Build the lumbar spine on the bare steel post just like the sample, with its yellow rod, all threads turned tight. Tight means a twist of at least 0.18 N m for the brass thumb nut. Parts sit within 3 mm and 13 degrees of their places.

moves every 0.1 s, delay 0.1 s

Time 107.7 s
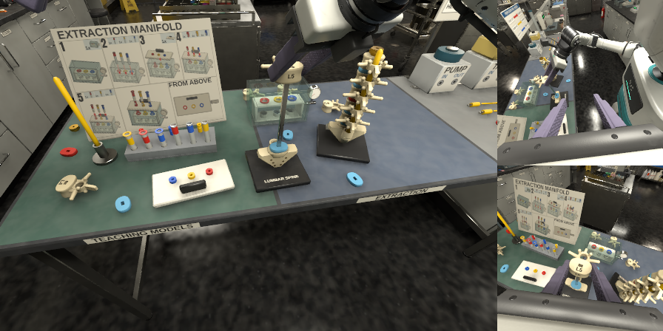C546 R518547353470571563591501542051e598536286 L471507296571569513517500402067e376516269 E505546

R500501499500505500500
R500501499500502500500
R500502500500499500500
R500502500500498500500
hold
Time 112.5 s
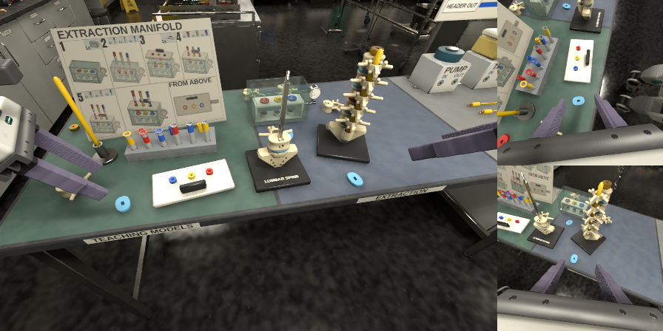C546 R581568325475578557592500540075e637539227 L427588320536591522553500415070e363537243 E505546

L500521503500499501500
L502511501
L502505500
hold
L500500500
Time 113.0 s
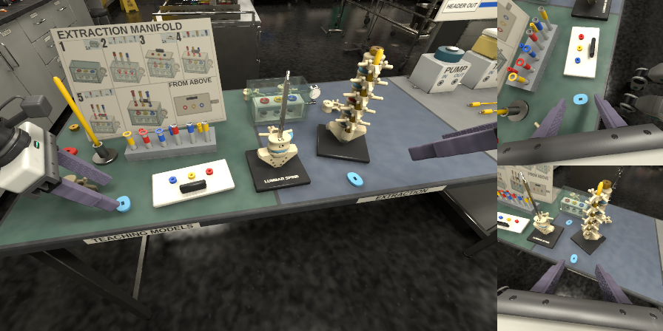C546 R581568325475579557592500540075e637540227 L426599322534591522555500416070e363538243 E505546

hold
hold
L502506502500501500500
L504513504
L505518504500501500500
L505521503
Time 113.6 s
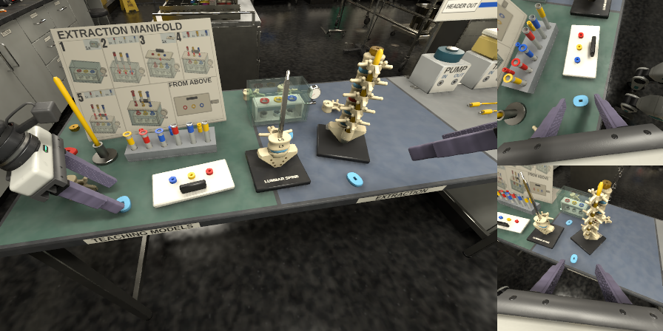C546 R581568325475579557592500540075e637540227 L427603323534591522554500416070e363538245 E505546

L504518503
L502512502
L501506501
L501503500
hold
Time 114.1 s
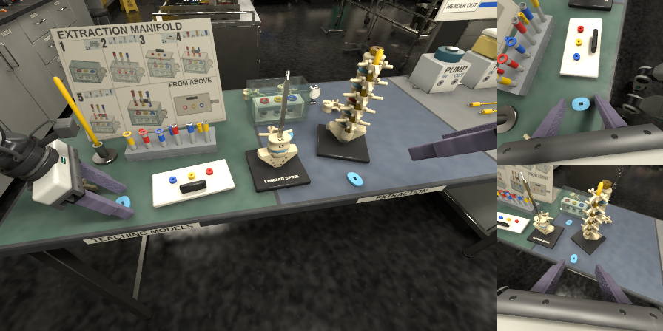C546 R581568325475579557592500540075e637540227 L429610324534591522553500415070e364540248 E505546

hold
hold
L500500500500500499460
L500500500500500499460
L499500500500500500460
hold
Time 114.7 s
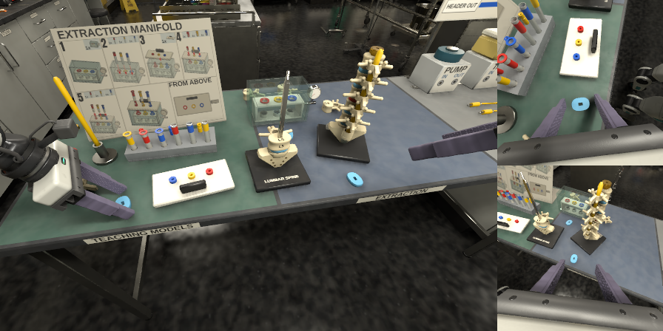C546 R581568325475579557592500540075e637540227 L429610324535591522553500415069e364540247 E505546

L500500500500500500460
L500500500500500500460
L500500500500500500490
L500500500500500500490
L501494500500500500490
L501484500
L506472503500498500500
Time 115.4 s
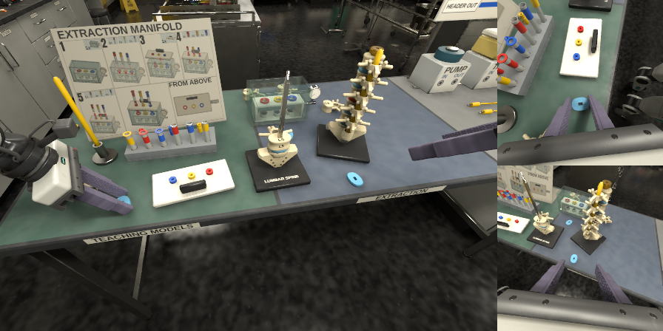C546 R581568325475579557592500540075e637540227 L429609324535591522553500415043e364540247 E505546

L515463506500494500500
L524460509500491500500
L531460512500489500500
L534462514500488499500
L536464515501487500500
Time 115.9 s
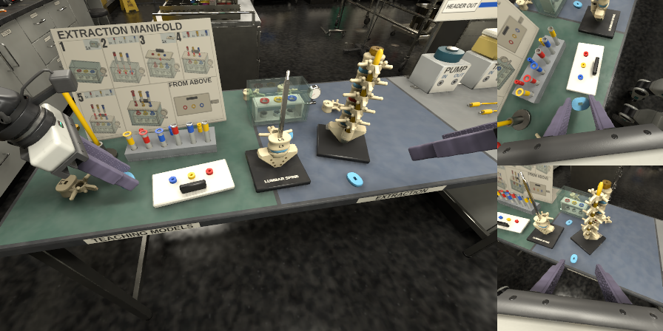C546 R581568325476579557592500540075e637540227 L439590328532591526564500423043e366538256 E505546

L537465515500486500500e523488543
L537465516500485500500e529481544
L537467516499484501500
L537468515499483501500
L538469515499483501500
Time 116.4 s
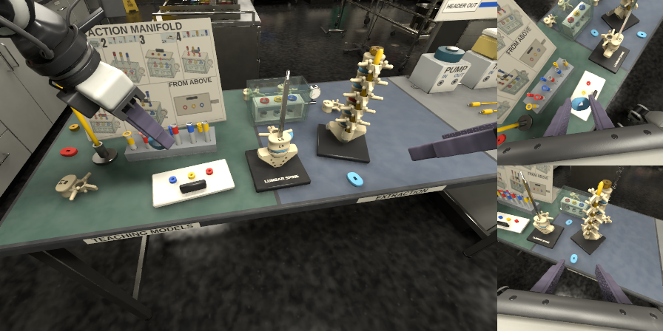C546 R581568325476579557592500540075e637540228 L459570336523592533582500443043e380531280 E505546

L539470515499482501500
L541472515499482501500
L542473514499483500500
L543474513500483500500
L543475512501482500500
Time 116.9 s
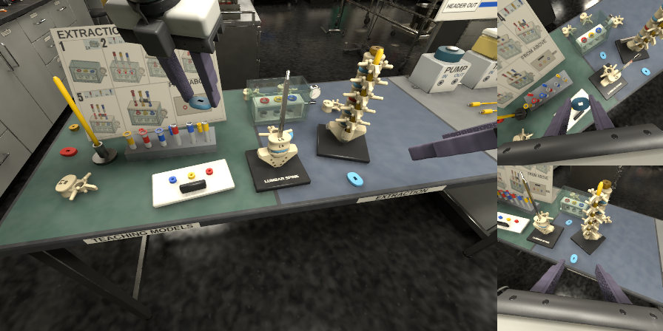C546 R581568325476579557592500540075e637540228 L478556344510593535595501470043e408517297 E505546

L545476511502483499500
L546476511502483499500
L545479511503483500500
L545482511503483500500
L539488509503486499500
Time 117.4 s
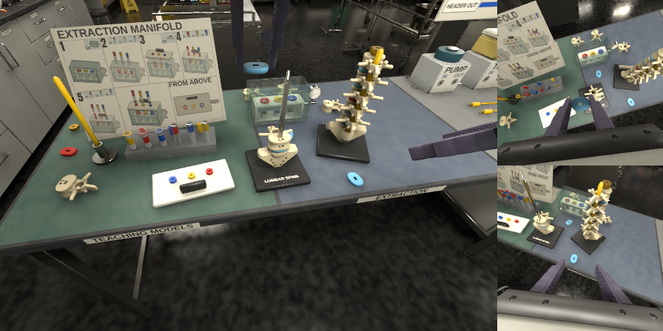C546 R581568325476579557592500540075e637540228 L505541351497593538600501507043e442505300 E505546

L526498506503491499500
L513505504502496500500
L505508502
L502507501500500499500
L500504500
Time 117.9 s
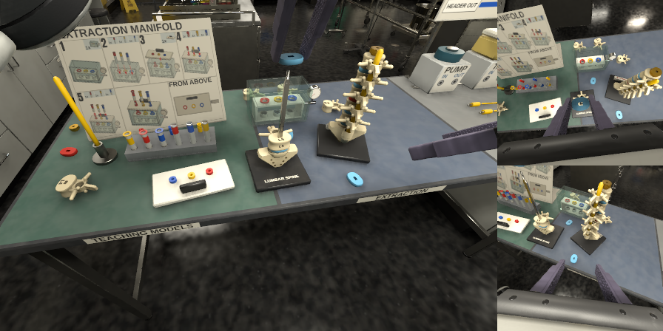C546 R581568325476579557592500540075e637540227 L518540353491591540598500522043e460504296 E505546

L499502500
L500501500
hold
hold
hold
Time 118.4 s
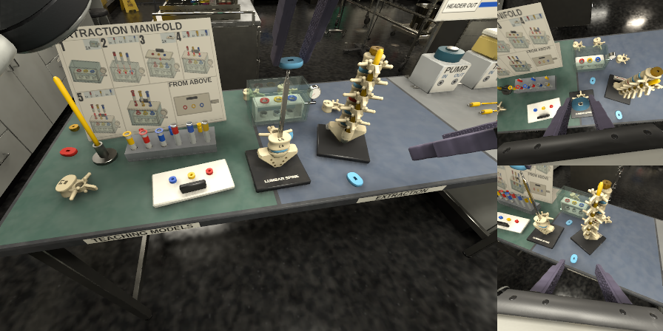C546 R581568325475579557592500540075e637540227 L518541353491591540598499522043e459504297 E505546

L500503500500499501500
L500506499
L500506499
L499504500
L499502502
L500501502
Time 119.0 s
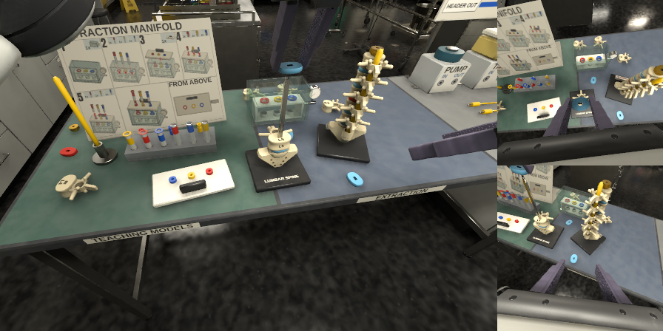C546 R581568325475579557592500540075e637540227 L518543353490591540597500523043e459505297 E505546

L501501499
L501501496
L500501498
L499501500
L499501501
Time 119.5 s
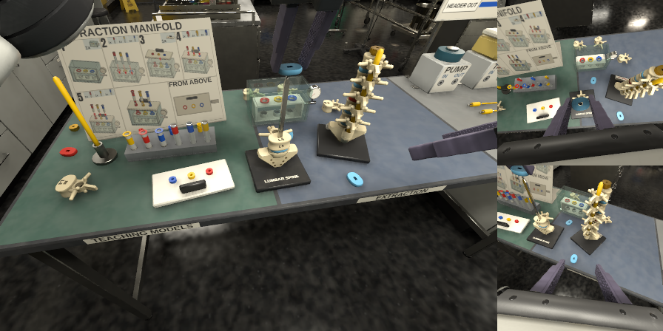C546 R581568325475579557592500540075e637539227 L518544353490591540597500523043e459505297 E505546

L500501502
L500501502
hold
hold
hold
L500504500496500499500
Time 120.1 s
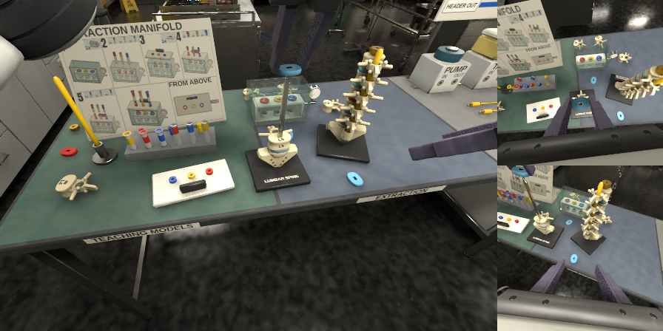C546 R581568325475579557592500540075e637540228 L518544354490591539597500523043e459506298 E505546

L500508500493499499500
L500510500495497499500
L500509500499495500500
L500507500
L500505500
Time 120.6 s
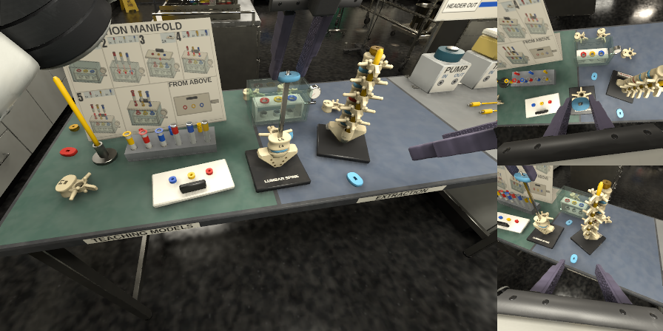C546 R581568325475579557592500540075e637540227 L517548354491594532597501526043e461508298 E505546

L501503499500506500500
L502502499500510499500
L501502500500505499500
L501503500499498500500
L501502500499496501500
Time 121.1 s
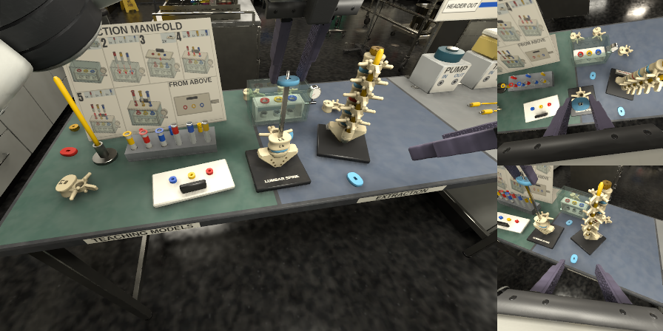C546 R581568325475579557592500540075e637540227 L518550353493594534598500520043e458509299 E505546

L501501500
hold
hold
L500514500504500500500
L500529500507500501500
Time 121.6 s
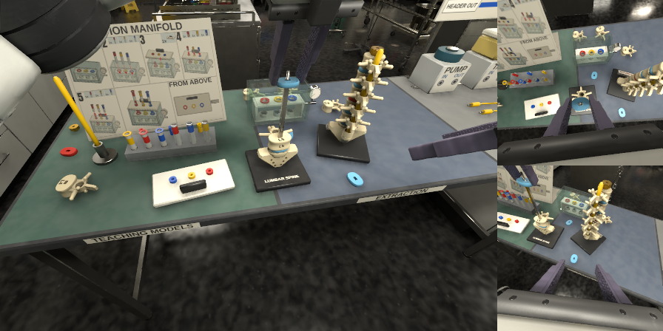C546 R581568325476579557592500540075e637540227 L518550353491594533597502523043e460509299 E505546

L500543500505500501500
L500550500
L500550500
L500544500
L500530499
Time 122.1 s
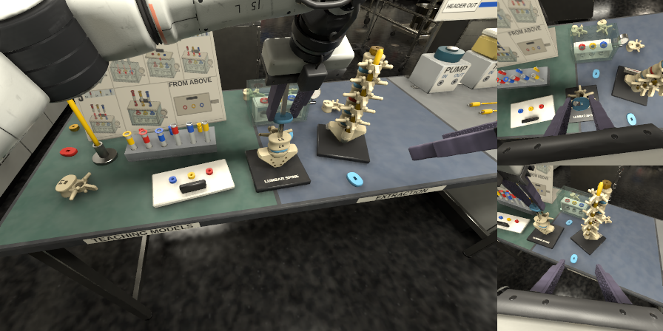C546 R581568325475579557592500540075e637540227 L517573353490591539597501523043e453519304 E505546

L500516500
L500507500
L500504500
hold
hold
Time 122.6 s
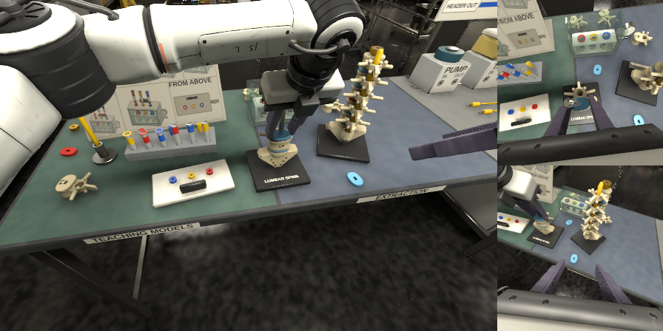C546 R581568325475579557592500540075e637540227 L517582353490591539597501523043e453524305 E505546

L500501500500500500533
hold
hold
hold
hold
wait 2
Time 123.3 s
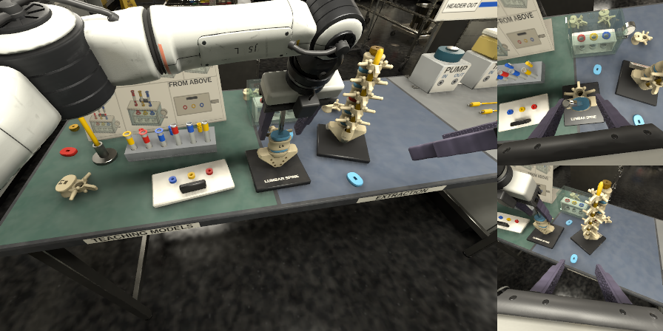C546 R581568325475579557592500540075e637540227 L517582353490591539597501523076e452524305 E505546

hold
L500494498
L501483493
L499473487500501500500
L494466483500504501500
L485466481500508501500
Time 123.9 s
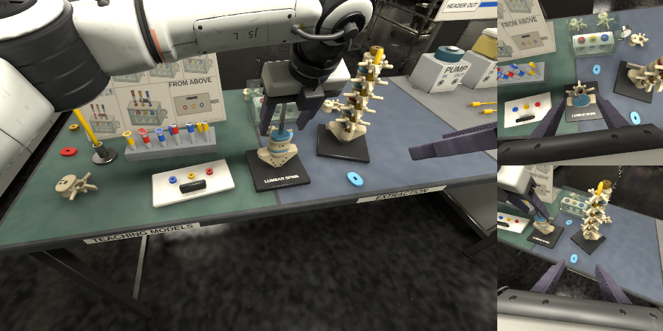C546 R581568325475579557592500540075e637540227 L518577351490591539597501523076e452520304 E505546

L475471480500512500500
L466478482500515500500
L461484483500517500500
L459489484500519500500
L458492486500519501500
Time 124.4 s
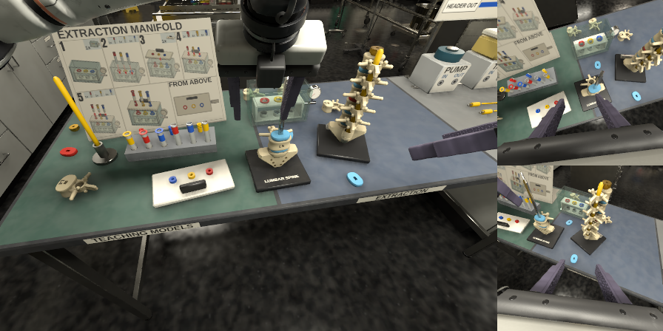C546 R581568325475579557592500540075e637539227 L503561340500591542600501499076e430514303 E505546

L457495488500519501500
L457497489499519500500
L455499491499518500500
L454501492499518500500
L454503494499518500500
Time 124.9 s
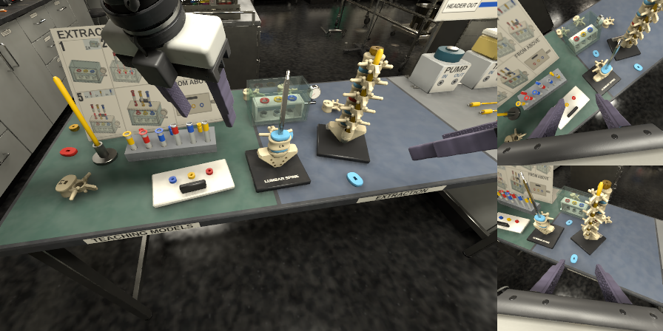C546 R581568325475579557592500540075e637539227 L479558334515590540593501464076e399520293 E505546

L453506496500519500500e456516463
L452508498500519500500
L451510499499519500500
L450512501499519501500
L450513503499519501500
